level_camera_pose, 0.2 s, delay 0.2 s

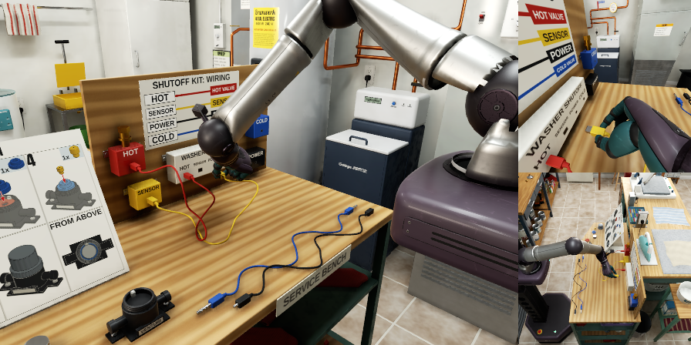R -89 366 902, -41 78 48, 75 0 66, 4, tips 16 33 124, 16 58 125, 7 45 63, -10 43 57, -22 42 51. Base. Camera 467, 1 37 93, 100 -2 0
R478591475459578548575500566004t500500500i500500500m500500500r500500500l500500500 B500500500

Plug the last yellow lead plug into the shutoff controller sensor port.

R470592480456578546572500569000t501515496i502486495m500500499r500501499
